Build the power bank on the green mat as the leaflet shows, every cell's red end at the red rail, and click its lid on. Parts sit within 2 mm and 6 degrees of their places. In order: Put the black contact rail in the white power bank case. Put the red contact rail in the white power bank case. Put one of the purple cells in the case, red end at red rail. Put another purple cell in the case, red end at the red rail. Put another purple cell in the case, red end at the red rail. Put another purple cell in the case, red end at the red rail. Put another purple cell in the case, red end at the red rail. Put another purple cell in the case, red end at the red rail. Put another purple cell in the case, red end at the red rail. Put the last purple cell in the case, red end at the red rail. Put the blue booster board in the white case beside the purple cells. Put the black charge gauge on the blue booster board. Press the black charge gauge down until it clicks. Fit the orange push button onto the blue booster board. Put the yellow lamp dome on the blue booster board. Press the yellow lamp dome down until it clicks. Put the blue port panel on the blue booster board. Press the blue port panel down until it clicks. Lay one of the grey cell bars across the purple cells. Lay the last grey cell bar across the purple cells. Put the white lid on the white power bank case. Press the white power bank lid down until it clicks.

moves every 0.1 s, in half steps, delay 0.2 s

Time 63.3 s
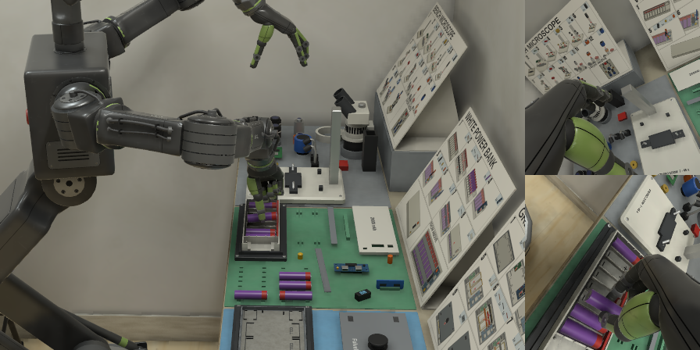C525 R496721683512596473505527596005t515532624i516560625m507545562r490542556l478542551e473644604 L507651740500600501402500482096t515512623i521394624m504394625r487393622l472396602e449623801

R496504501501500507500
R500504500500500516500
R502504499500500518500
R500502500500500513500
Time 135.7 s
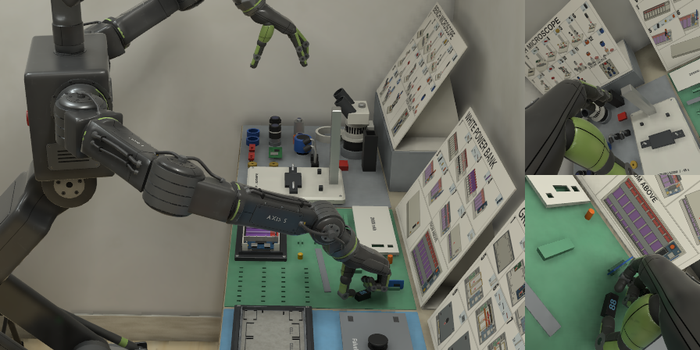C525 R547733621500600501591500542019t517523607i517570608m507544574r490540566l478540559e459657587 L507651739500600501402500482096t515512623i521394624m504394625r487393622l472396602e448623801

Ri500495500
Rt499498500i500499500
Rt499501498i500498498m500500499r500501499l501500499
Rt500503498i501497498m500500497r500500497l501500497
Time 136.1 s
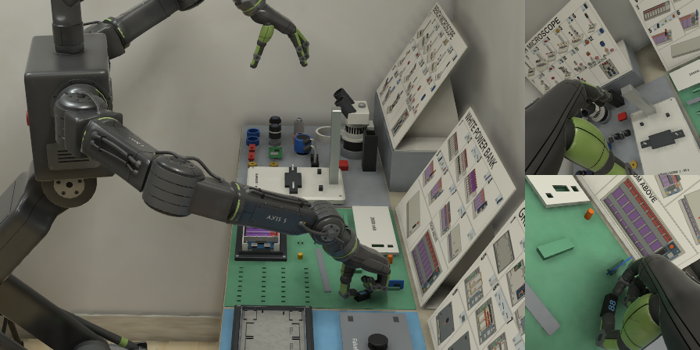C525 R547733620500600501591500542015t517525607i517566608m507544574r490540566l478540559e458657587 L507651739500600501402500482096t515512623i521394624m504394625r487393622l472396602e448623801

Rt501505499i501495499
Rt500504499m500500497r500500497
Ri501494498m500500497r500500497l500500498
Rm500500497r500500497l500500498
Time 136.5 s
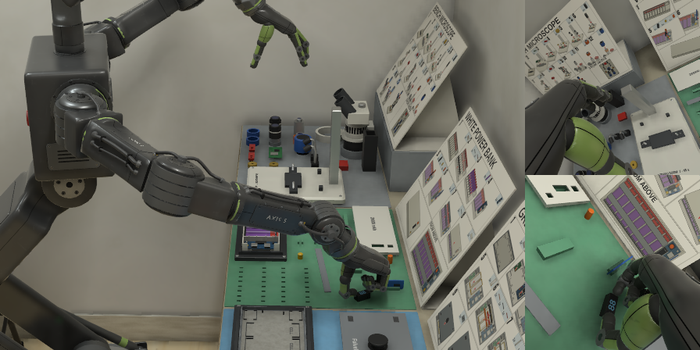C525 R547733620500600501591500542015t518525607i518566608m507544572r490540563l479540557e458657587 L507651739500600501402500482096t515512623i521394624m504394625r487393622l472396602e448623801

Rm500500497r500500497l500500498
Rm500500497r500501498l500501498
hold
R498494501m500500497r499501499l500501498
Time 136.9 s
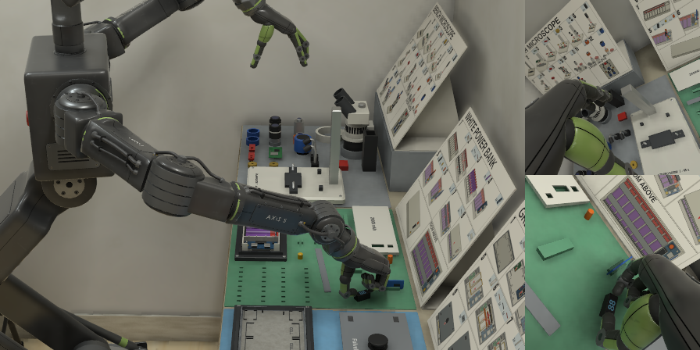C525 R547733620500600501591500542014t518526607i518566608m507544568r491540559l479540554e458657587 L507651739500600501402500482096t515512623i521394624m504394625r487393622l472396602e448623801

R498480501
R497462503
R488444510500504500500m500501500r500501499e488474489
R479434521501508502500e483468486 Le502500499
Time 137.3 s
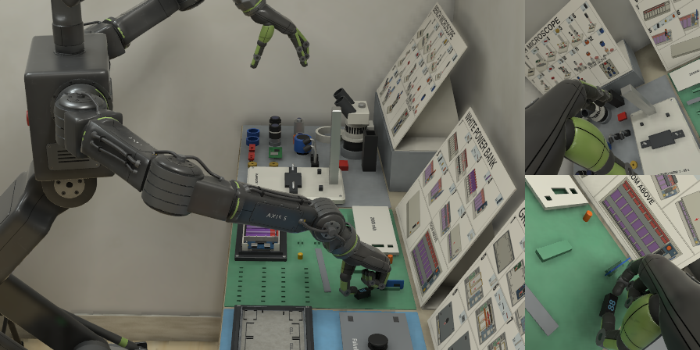C525 R547730620500600501591500542014t518526607i518566608m507544564r490541558l478541552e458656587 L507651739500600501402500482096t515512623i521394624m504394625r487393622l472396602e448623801

R456440541503512500500e473470481
R433456560501516502500
R421472574501520502500
R415488579503524500500
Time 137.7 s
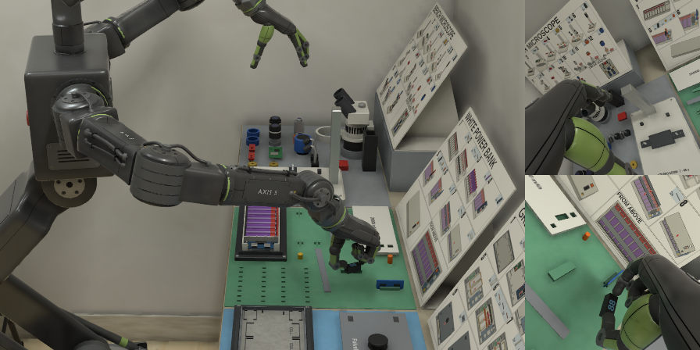C525 R540718627500600502594500535015t518526607i518566608m507545565r490542557l478541552e454651583 L507651739500600501402500482096t515512623i521394624m504394625r487393622l472396602e448623801

R413496580503526500500
R415498582504526502500
R416498580504526502500
R416498578503524500500
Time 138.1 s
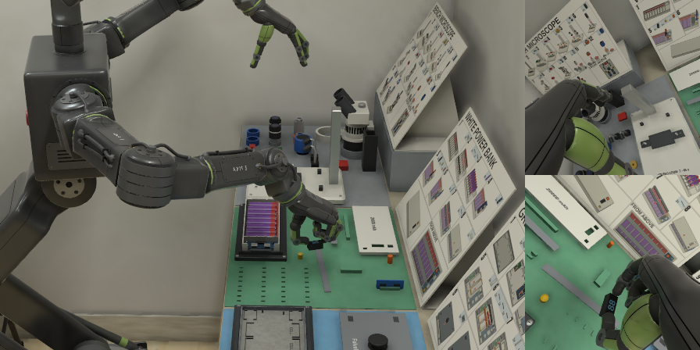C525 R522716643500600503598499518015t518526607i518566608m507545565r490542557l478541552e448650580 L507651739500600501402500482096t515512623i521394624m504394625r487393622l472396602e448623801

R424500571503520500500e538498525
R433504563501516502500e545498530
R445510553501512502500e543506531
R456518541501510502500e538510528
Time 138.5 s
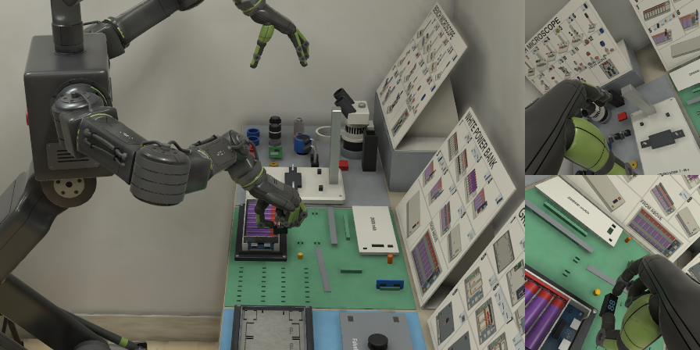C525 R505716659501600505600499502015t518526607i518566608m507545565r490542557l478541552e454650583 L507651739500600501402500482096t515512623i521394624m504394625r487393622l472396602e448623801

R471526525e528510523
R485528513
R494516505500502500500
hold
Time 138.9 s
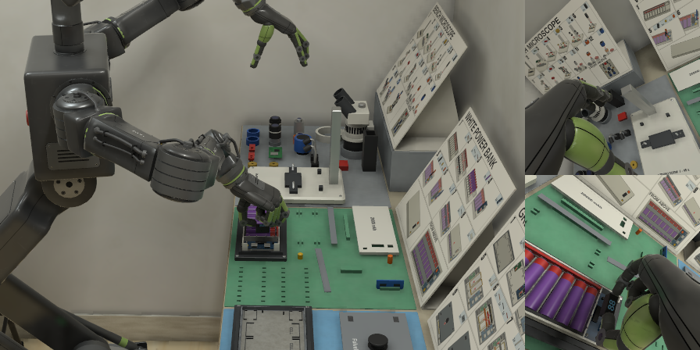C525 R497721666500600506600500496015t518526607i518566608m507545565r490542557l478541552e462652590 L507651739500600501402500482096t515512623i521394624m504394625r487393622l472396602e448623801

hold
R498498501
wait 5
R497506500500502500500
R496514498500504500500
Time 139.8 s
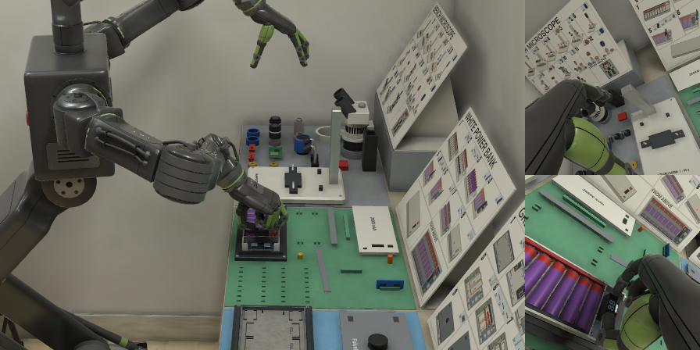C525 R496723666501600506600500495015t518526607i518566608m507545565r490542557l478541552e463653591 L507651739500600501402500482096t515512623i521394624m504394625r487393622l472396602e448623801

R496518498
R497516500500502500500
R498510501
R498506501
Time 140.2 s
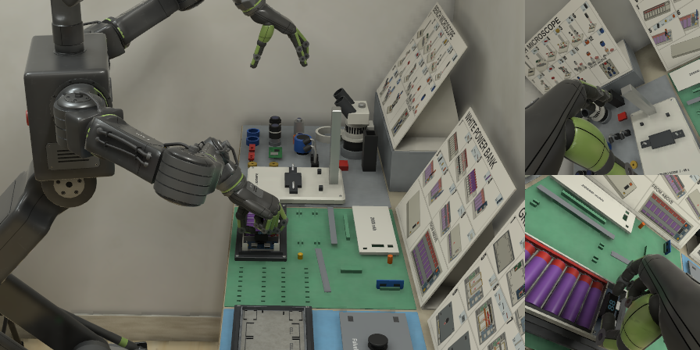C525 R496725666501600506600500493015t518526607i518566608m507545565r490542557l478541552e463655591 L507651739500600501402500482096t515512623i521394624m504394625r487393622l472396602e448623801

R497504500
hold
hold
R498498501
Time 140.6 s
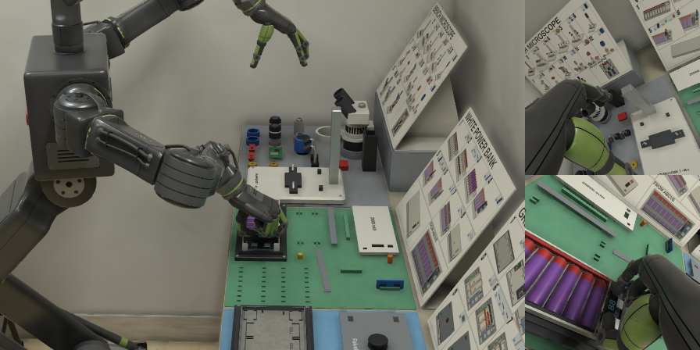C525 R496727666501600506600499493015t518526607i518566608m507545565r490542557l478541552e463656592 L507651740500600500402500482096t515512623i521394624m504394625r487393622l472396602e448623801

R498494501
R497492500
R496492498
hold
hold
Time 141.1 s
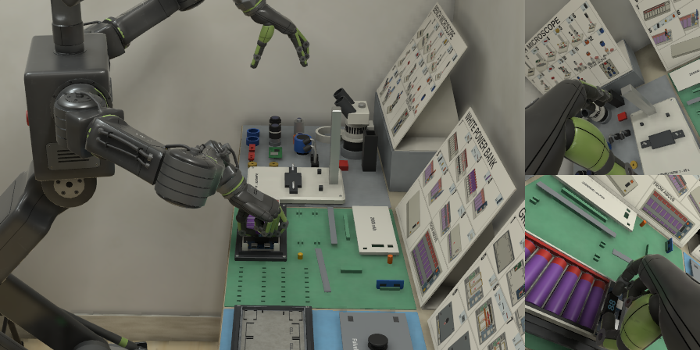C525 R496726666501600506600500493015t517526607i518566608m507545565r490542557l478541552e463655591 L507651739500600501402500482096t515512623i521394624m504394625r487393622l472396602e448623801

R498496501
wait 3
R497500503
R497504503
R497506500
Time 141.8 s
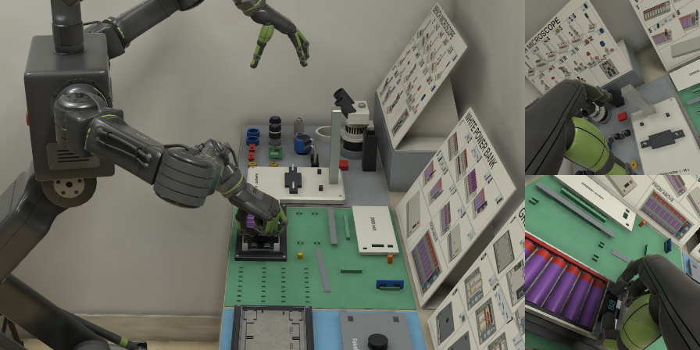C525 R496726666501600506600500493015t517526607i518566608m507545565r490542557l478541552e463655591 L507651739500600501402500482096t515512623i521394624m504394625r487393622l472396602e448623801

R497506500
hold
hold
hold
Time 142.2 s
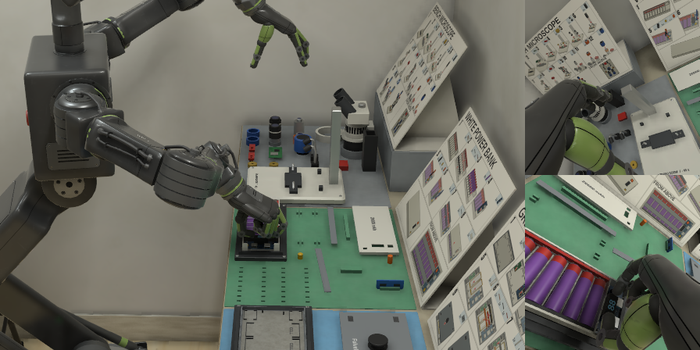C525 R496727666501600506600500493015t517526607i518566608m507545565r490542557l478541552e463656591 L507651739500600501402500482096t515512623i521394624m504394625r487393622l472396602e448623801

Rt499501499i500497499
Rt500499500i500499500
Rt500498500i500502500
Rt500495501i500505500
Rt500497500i500506500m500500501r500500501l500500501
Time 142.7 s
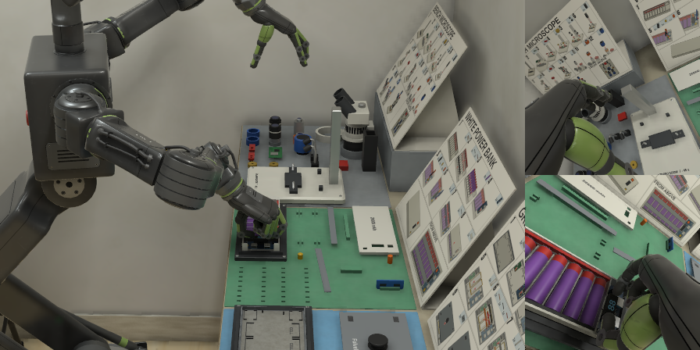C525 R496727666501600506600500493015t517525607i517566608m507545565r490542557l478541552e463656591 L507651739500600501402500482096t515512623i521394624m504394625r487393622l472396602e448623801

Ri499504500m500499505r500500503l500499504
Rm500500506r500499504
Ri499500499m500500506l500500502
Rm500499505r500500502l500500502
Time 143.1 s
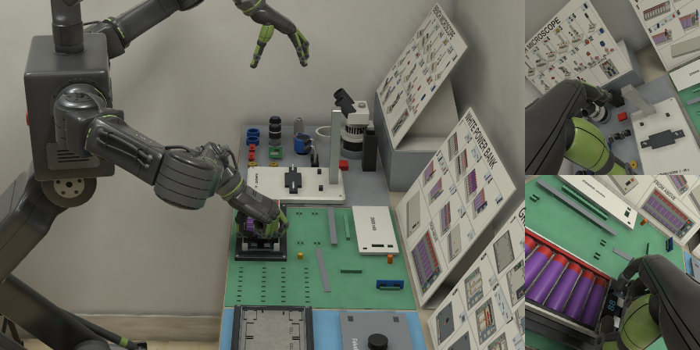C525 R496727666501600506600500493021t517522607i517572608m507544568r490541560l478540554e463656591 L507651739500600501402500482096t515512623i521394624m504394625r487393622l472396602e448623801

R498496501r500500502
R498490501r500500502
R496484501r500500502l501500502
R489486502501498504500r500500502
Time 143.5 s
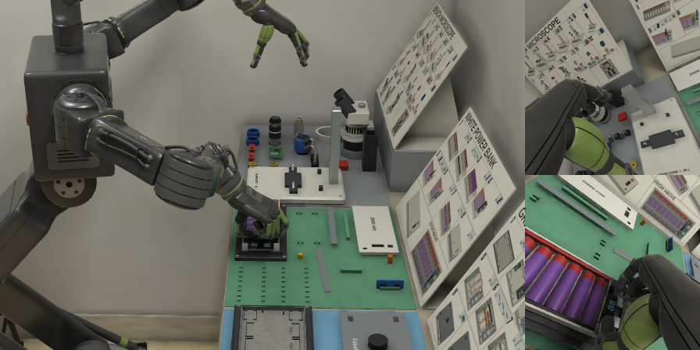C525 R496727666501600506600500493021t517522607i517572607m507543574r490541563l478540557e463656591 L507651739500600501402500482096t515512623i521394624m504394625r487393622l472396602e448623801

R477492501506496513500r500500502
R470496499510494521500l500499501
R469498501510492521500r500499501
R477500501507494515500
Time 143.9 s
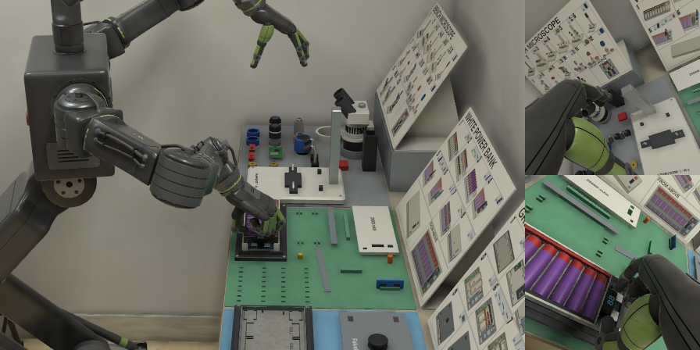C525 R493725666494599509600507495021t517522607i517572607m507543574r490541565l479540559e462655590 L507651740500600500402500482096t515512623i521394624m504394625r487393622l472396602e448623801

R487504500504498507500
R496508501
R498510501
R498508501e504498502
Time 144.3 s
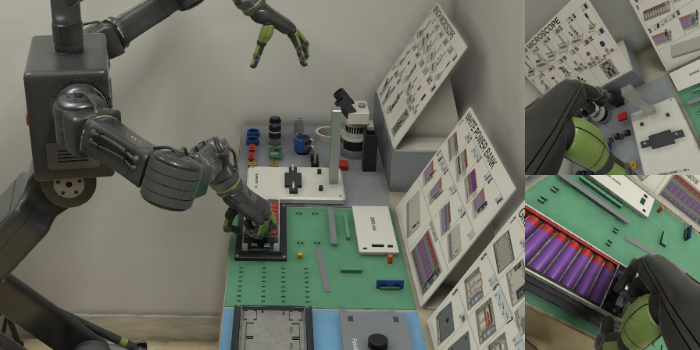C525 R488726666484598513599516499021t517522607i517572607m507543574r490540566l478539559e458654587 L507651739500600501402500482096t515512623i521394624m504394625r487393622l472396602e448623801

R496512501e505496503
R493514501i499502502e504504505
R493518501i499502503
R493518501
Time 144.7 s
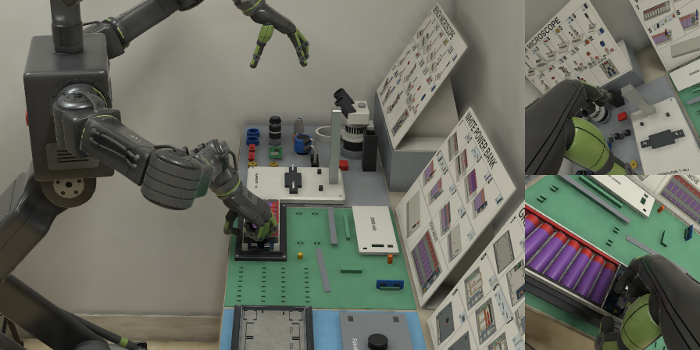C525 R489727666486598513599515499020t517522607i517570605m507543574r490540566l478539559e458654587 L507650739500600501402500482096t515512623i521394624m504394625r487393622l472396602e448623801

Ri499503505
Ri499504505
Ri499505506
hold
R493510501t500505499i500498503
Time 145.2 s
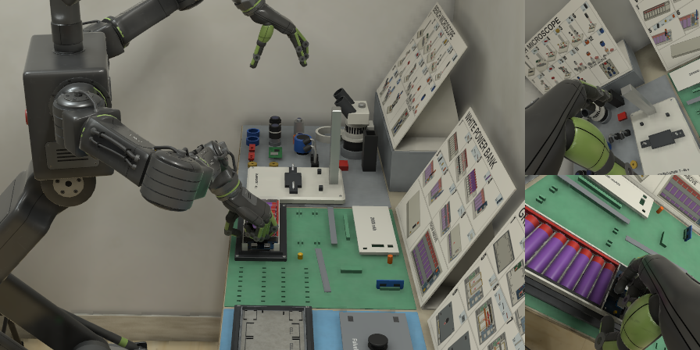C525 R489727666487598513599513498019t517522607i517569605m507543574r490540566l478539559e458655587 L507651739500600501402500482096t515512623i521394624m504394625r487393622l472396602e449623801

R497500500498500501500i500497502
R498494501t500505500
R497488503t500503500i500495500
R501474502
R510462499500498500500t500498500i500499500
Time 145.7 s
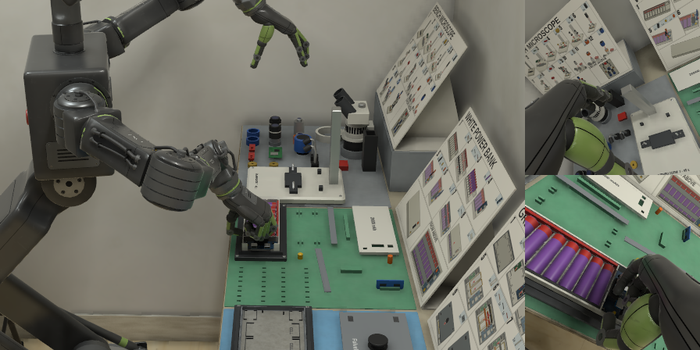C525 R489727666487598513599513498014t517527606i517567608m507543574r490540566l478539559e458654587 L507651740500600501402500482096t515512623i521394624m504394625r487393622l472396602e448623801

R530460495499496498500t500500499i500498499m500500499r500500499
R559466492497492497500t500502500i500499500m499500500r500501500
R583480486497488497500t500501500i500498500e507482508
R602490483496484495500t500502501i500500501r500500501
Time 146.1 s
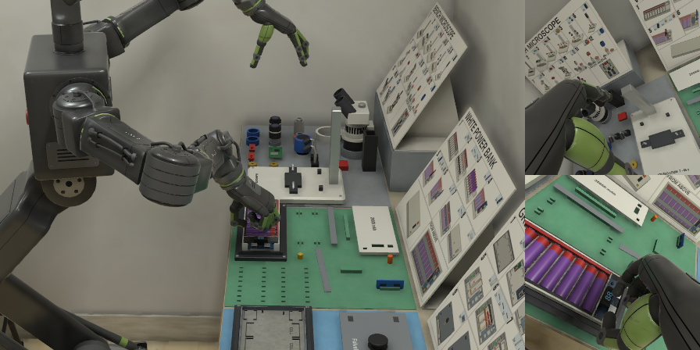C525 R493720666487598512599513500012t517527606i518564607m507543574r490540566l478539559e457652586 L507651739500600501402500482096t515512623i521394624m504394625r487393622l472396602e448623801

R611494481495482494500t500502499i500498499r500499500
R612496480495480491500t500501500i500501500
R612498480495478491500
R612498480495478491500e536498535
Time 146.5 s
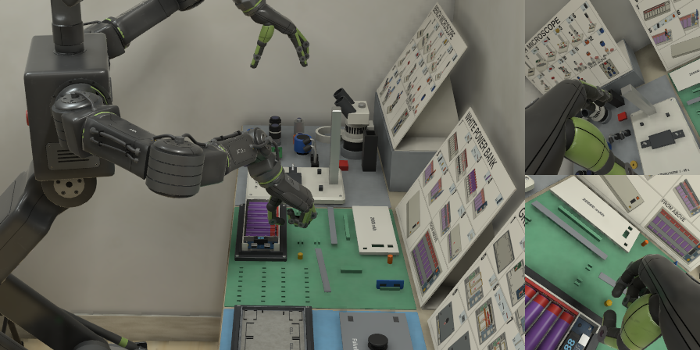C525 R514718662488599508599511511008t517530606i518563608m506543574r490540566l478539559e460649589 L507651739500600501402500482096t515512623i521394624m504394625r487393622l472396602e448623801

R612498480495478491500r500501500e536494538
R612498480496478490500
R603502482498482491500
R592508484496486493500
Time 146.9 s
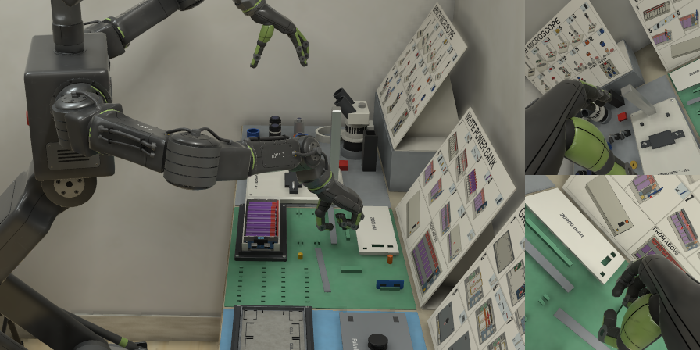C525 R536718658492600504597507525008t517530606i518564608m506543574r490540566l478539559e467648596 L507651739500600501402500482096t515512623i521394624m504394625r487393622l472396602e448623801

R573520487496488493500
R555532490498490494500
R533538495499494496500
R513536500
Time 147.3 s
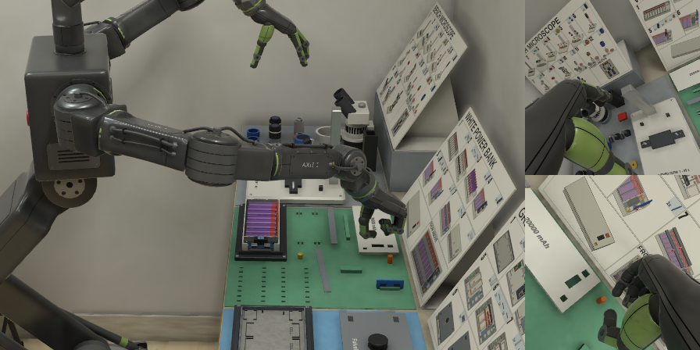C525 R560720654498600501593502538008t517530606i518564608m506543574r490541566l478539559e475653606 L507651739500600501402500482096t515512623i521394624m504394625r487393622l472396602e448623801

R501526502499498498500
hold
hold
hold
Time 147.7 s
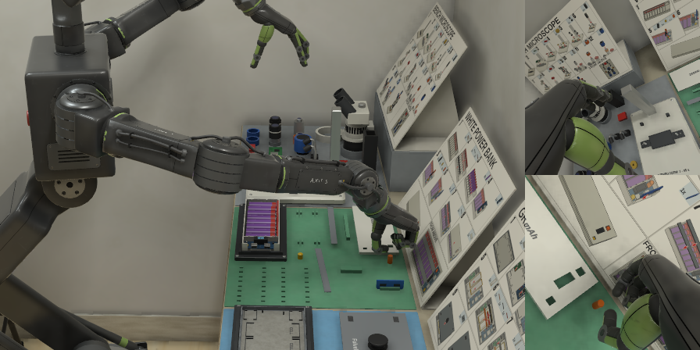C525 R565728653499600500591501541008t517530606i518564608m506543574r490541566l478539559e478659611 L507651739500600501402500482096t515512623i521394624m504394625r487393622l472396602e448623801

R497498500
R496500501
R495506507
R495514512
R496516511502500499500
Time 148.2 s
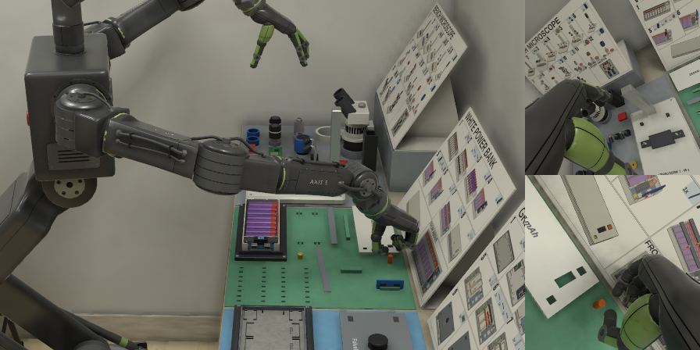C525 R565728653500600500591500541008t517530606i518564608m506543574r490541566l478539559e478659611 L507651739500600501402500482096t515512623i521394624m504394625r487393622l472396602e448623801

R497514505
Re507498508
hold
R498496501
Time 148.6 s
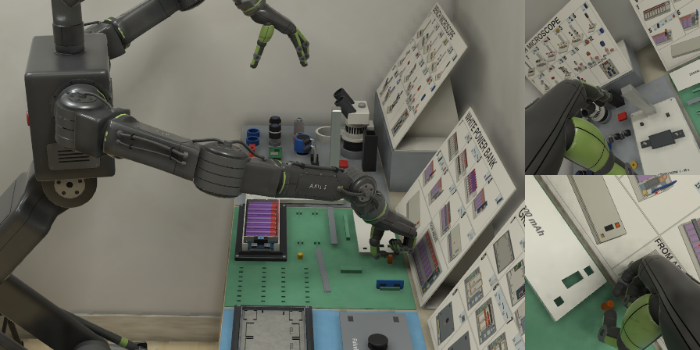C525 R565732655500600501591500541008t517530606i518564608m506543574r490541566l478539559e478661611 L507651739500600501402500482096t515512623i521394624m504394625r487393622l472396602e448623801

hold
Rt500505500i500495500
hold
Ri500495500
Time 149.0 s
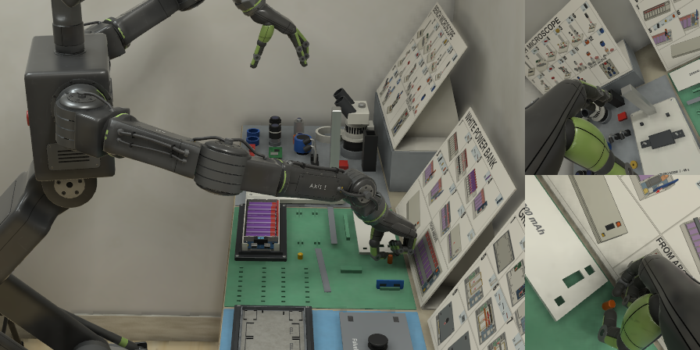C525 R565732655500600501591500541008t517530606i518564608m506543574r490541566l478539559e478660612 L507651739500600501402500482096t515512623i521394624m504394625r487393622l472396602e448623801

Ri500495500
Rt500501500i500495500
Rt500501500i501495500
Rt500499500i500499499
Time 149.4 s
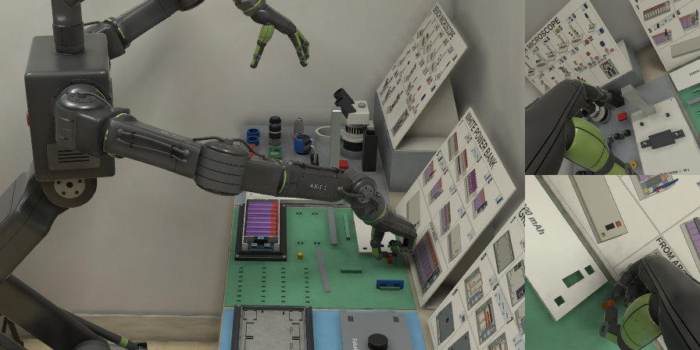C525 R565732655500600501591500541001t517535606i518559608m506543574r490541566l478539559e478660612 L507651739500600501402500482096t515512623i521394624m504394625r487393622l472396602e448623801

Rt501501499i501498498
Rt501503498i501497498m501500497r500500497l501500497
Rt501502498
Rt500503498i500496498m500500497r500500497
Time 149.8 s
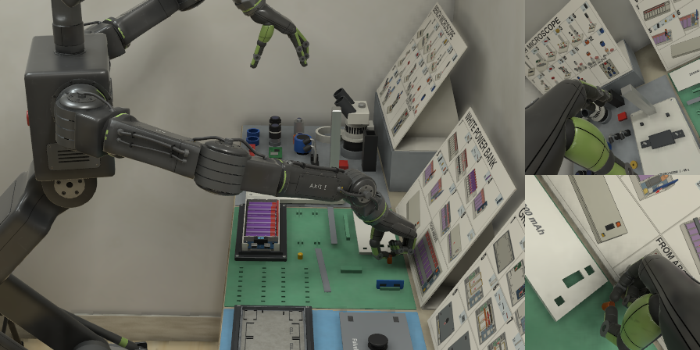C525 R565732655500600501591500541000t517534607i519556608m506543574r490541566l478539559e478660612 L507651739500600501402500482096t515512623i521394624m504394625r487393622l472396602e448623801

Rt500502499i500497499m500500497r500500497l500500498
Rm500500497l500501498
Rm500501498r500501498
hold
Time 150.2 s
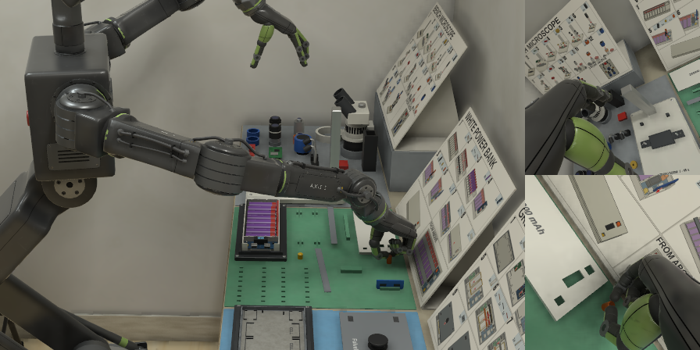C525 R565732655500600501591500541000t518535606i519556608m506543570r490540562l479539556e478660612 L507651739500600501402500482096t515512623i521394624m504394625r487393622l472396602e448623801

hold
hold
hold
R496496501
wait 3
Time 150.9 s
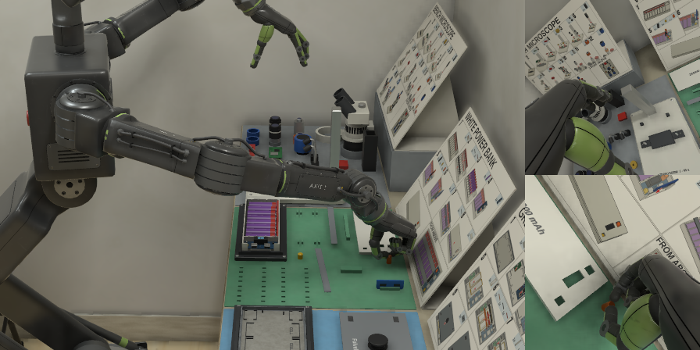C525 R565732655500600501591500541000t518534606i519556608m506544568r490541560l479540555e478660612 L507651739500600501402500482096t515512623i521394624m504394625r487393622l472396602e448623801

R497482503
R496464501
R489446502500498500500
R474440507500494500500
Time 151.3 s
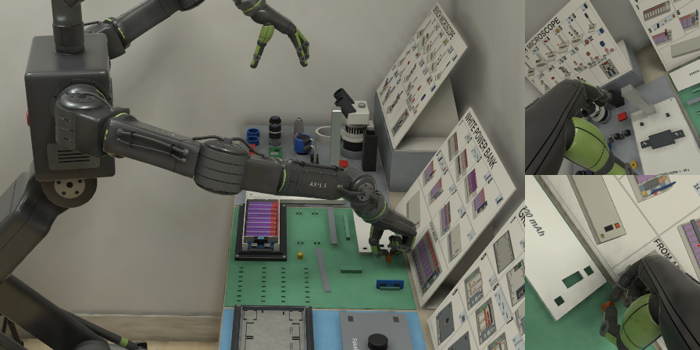C525 R565730655500600501591500541000t518534606i519556608m506544568r490541560l479540555e478659611 L507651739500600501402500482096t515512623i521394624m504394625r487393622l472396602e448623801

R447442512500488500500
R422454517500482500500
R404472520500476500500
R393488523500472503500e456486449
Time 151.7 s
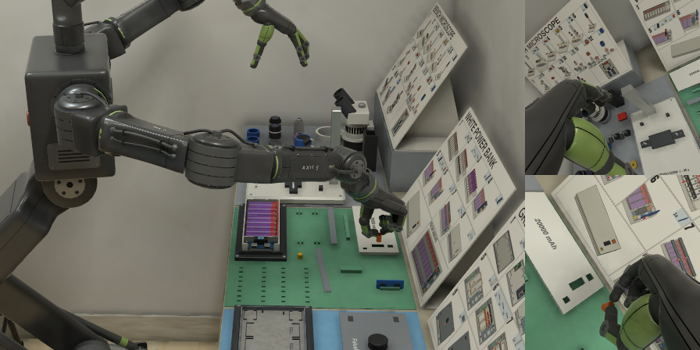C525 R557718656500600500588499547000t518534606i519556608m506544568r490541560l479540555e474653605 L507651739500600500402500482096t515512623i521394624m504394625r487393622l472396602e448623801

R392496525500472503500i500496498e458488454
R392500525501472502500t500503499i501496498
R393498523501472502500i501495498m500500499r499501499l500501499
R398502522500474503500t500504498i501495497m500500498r499501498
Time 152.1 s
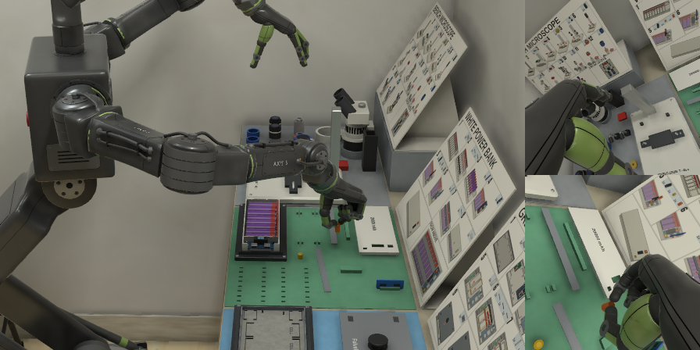C525 R534716660500600500577499564000t518534606i519556608m506544568r490541560l479540555e465650593 L507650739500600501402500482096t515512623i521394624m504394625r487393622l472396602e448624801

R406502520498478501500l500501498
R418506518500482500500m500500498r500500498
R432512516501486502500t500504498
R447516512500488503500i501496498
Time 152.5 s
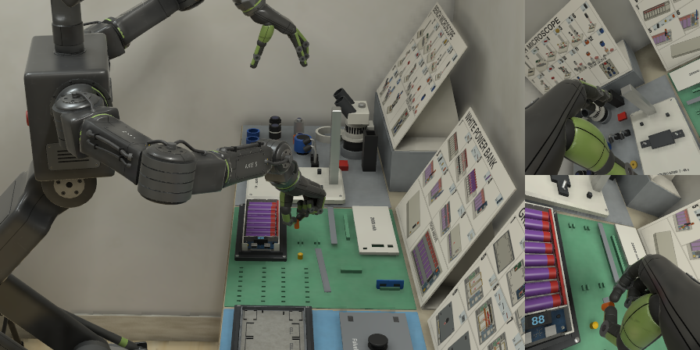C525 R513716664501600500565500576000t518534607i519555608m506544566r490542559l478541553e456651585 L507651739500600501402500482096t515512623i521394624m504394625r487393622l472396602e448623801

R467522508t500503499e496502498
R483524504500496500500i501497498m500500501r500500501l501499501e501502502
R493514504m500500502r500500502l501499502
hold
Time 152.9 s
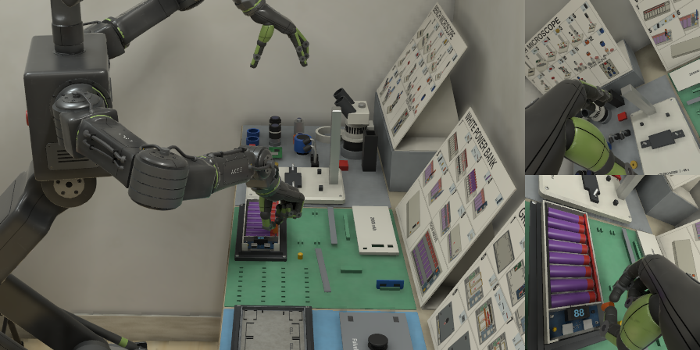C525 R504721666500600500559500580001t518534607i519555608m506544565r490542558l478541552e453652583 L507651739500600501402500482096t515512623i521394624m504394625r487393622l472396602e448623801

Rm500500502
hold
R498500501498500501500
R498506501492500507500
R497510503486500512500
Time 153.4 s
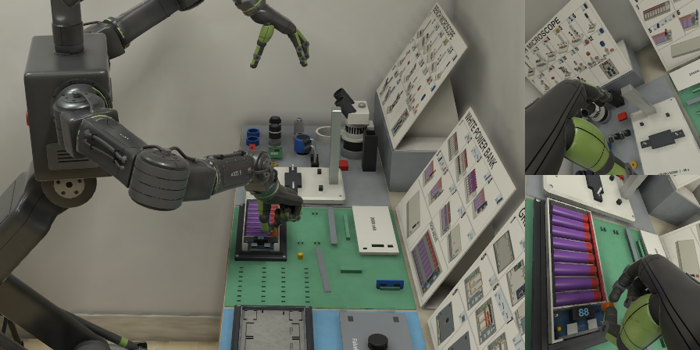C525 R504722666500600501559500581001t517534607i519555608m506544567r490542560l479540554e453652583 L507651739500600501402500482096t515512623i521394624m504394625r487393622l472396602e448623801

R497512503
R498514501497500503500
R497512500
R497506500
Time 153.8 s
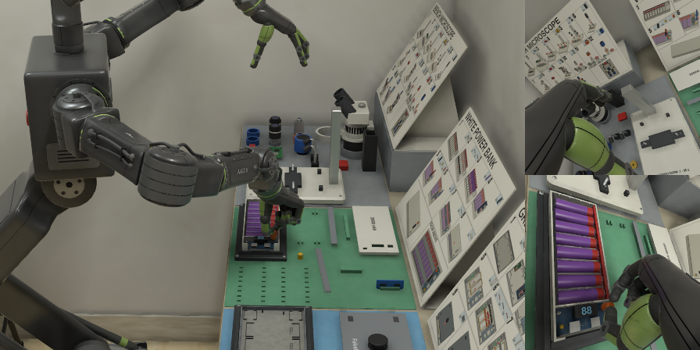C525 R503724666494600494558508581001t517534607i519555608m506544568r490542560l479540554e457652586 L507651739500600501402500482096t515512623i521394624m504394625r487393622l472396602e448623801

hold
hold
hold
R498498501t500504498i500497499
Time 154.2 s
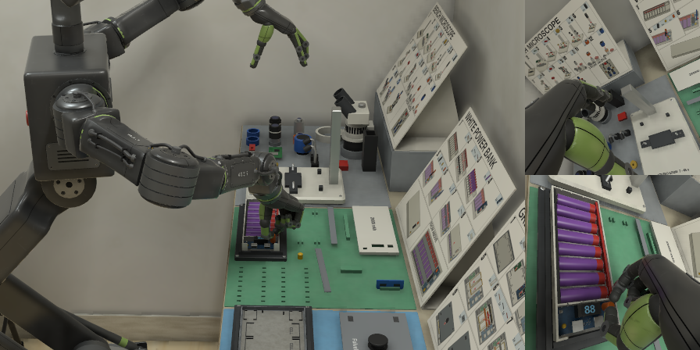C525 R503726666494600494558508581001t517534607i519555607m506544568r490542560l479540554e457653586 L507651739500600501402500482096t515512623i521394624m504394625r487393622l472396602e448623801

R496494501t500505498m500500499
R497492500497500500500t500504498r500500499l500500499
R497490500496500498500t500503499
R498492501496500498500r500500501l500500501
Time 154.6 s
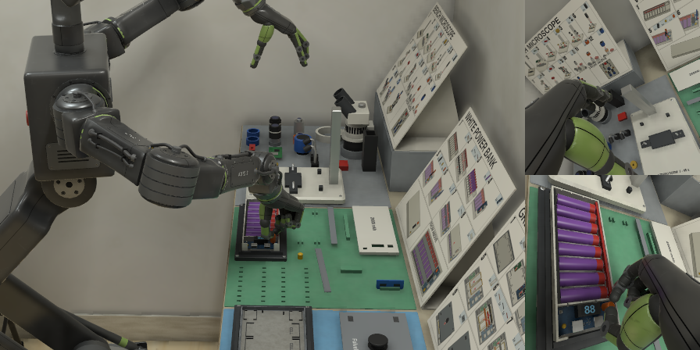C525 R503726666494600494558509581000t517534607i519555608m506544568r490542560l479540554e457653586 L507651739500600501402500482096t515512623i521394624m504394625r487393622l472396602e448623801

Rm500500501r500500501l500500501
hold
hold
R498500501501500502500
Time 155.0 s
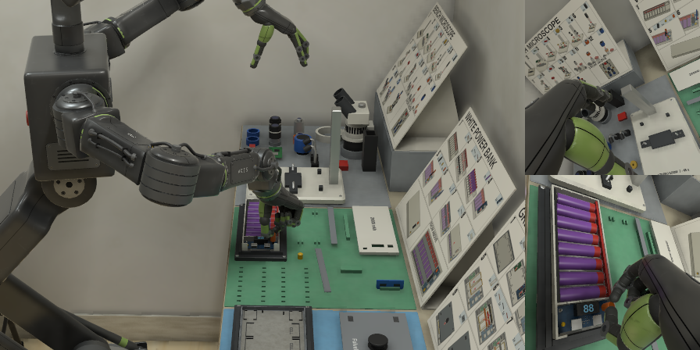C525 R503725666494599492559510580000t517534607i519555608m506544567r490542560l478540555e457652586 L507651739500600501402500482096t515512623i521394624m504394625r487393622l472396602e448623801

R498504501
R498506501501500502500
R498506501
hold
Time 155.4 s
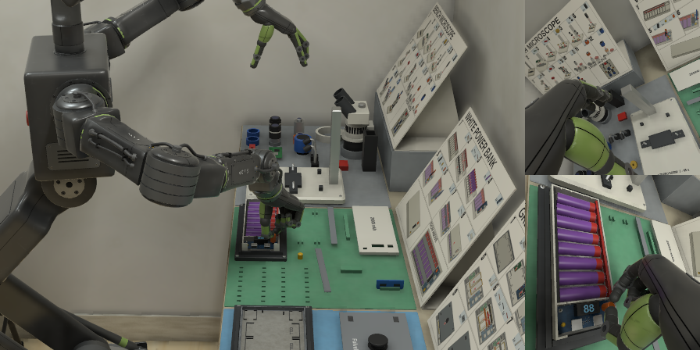C525 R503726666493599492558510580000t517534607i519555608m506544568r490542560l478540555e457652586 L507651739500600501402500482096t515512623i521394624m504394625r487393622l472396602e448623801

hold
hold
R497502503t501505498
R497506503i501496498m500500498r500500499l501500499
R496508501t501506497i501495497r500501498l500501498
